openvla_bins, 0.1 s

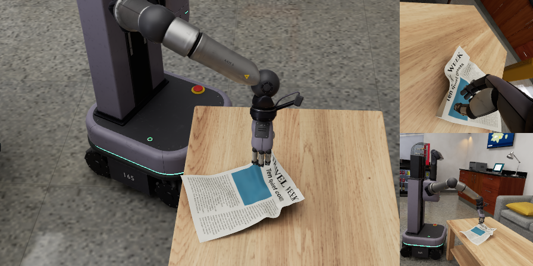R 169 60 1697, 8 55 83, -16 83 -53, 18, tips 13 24 105, 18 55 105, 4 55 105, -10 55 102. Camera 1699, -5 -74 -67

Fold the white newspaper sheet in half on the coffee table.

129 131 131 132 138 139 58 128 128 128 128 128 128 128 128 128 128 128 128
